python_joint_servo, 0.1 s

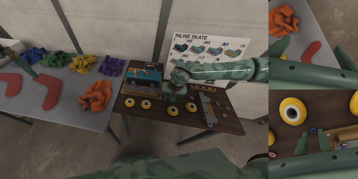R joints 95 56 -109 119 -128 85 -120, 416 -253 838, 1 0 -100, 34 94 0, 25. L joints 146 66 -116 118 155 -120 117, 398 320 1108, 0 0 -100, -45 89 0, 110. Torso joints 289. Base. Camera 159 -12 1316, 60 -10 -80, -16 -99 0
right.servo_j([1.658, 0.982, -1.897, 2.069, -2.242, 1.487, -2.093])
right.gripper.move(0.025)
left.servo_j([2.545, 1.154, -2.020, 2.051, 2.705, -2.102, 2.042])
left.gripper.move(0.110)
torso.move(0.289)
base.move(0.000, 0.000, 0.000)

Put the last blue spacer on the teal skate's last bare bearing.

right.servo_j([1.653, 0.980, -1.900, 2.066, -2.246, 1.484, -2.091])
